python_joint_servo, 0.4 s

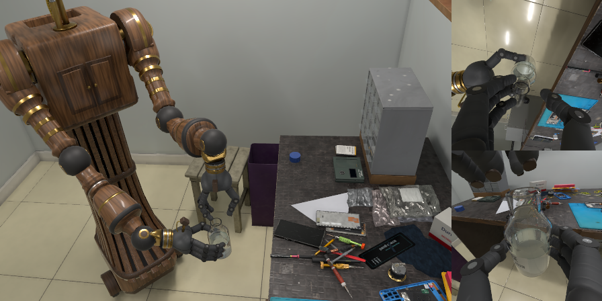R joints 39 -12 24 82 -48 -21, 708 105 81, 45 85 -27, 89 -46 0, 63, tips 0 -36 145, 23 43 146, 0 45 146, -23 45 146. L joints 44 -8 65 1 -100 -122, 707 127 192, 15 -14 -98, 61 79 -2, 50, tips 0 33 145, 23 -26 147, 0 -35 147, -23 -24 147. Torso joints 818. Camera 1425 -279 1014, -69 43 -59, 59 81 -9
right.servo_j([0.685, -0.211, 0.424, 1.425, -0.835, -0.361])
right.gripper.move(0.063)
right.move_thumb(0.000, -0.036, 0.145)
right.move_index(0.023, 0.043, 0.146)
right.move_middle(0.000, 0.045, 0.146)
right.move_ring(-0.023, 0.045, 0.146)
left.servo_j([0.772, -0.146, 1.130, 0.019, -1.746, -2.133])
left.gripper.move(0.050)
left.move_thumb(0.000, 0.033, 0.145)
left.move_index(0.023, -0.026, 0.147)
left.move_middle(0.000, -0.035, 0.147)
left.move_ring(-0.023, -0.024, 0.147)
torso.move(0.818)

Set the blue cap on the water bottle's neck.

right.servo_j([0.678, -0.211, 0.439, 1.420, -0.837, -0.354])
right.gripper.move(0.048)
right.move_thumb(0.000, -0.007, 0.136)
right.move_index(0.023, 0.026, 0.144)
right.move_middle(0.000, 0.029, 0.145)
right.move_ring(-0.023, 0.027, 0.145)
left.servo_j([0.661, -0.005, 1.343, 0.086, -1.856, -1.945])
left.gripper.move(0.079)
left.move_thumb(0.000, 0.050, 0.145)
left.move_index(0.023, -0.047, 0.147)
left.move_middle(0.000, -0.047, 0.146)
left.move_ring(-0.023, -0.047, 0.147)
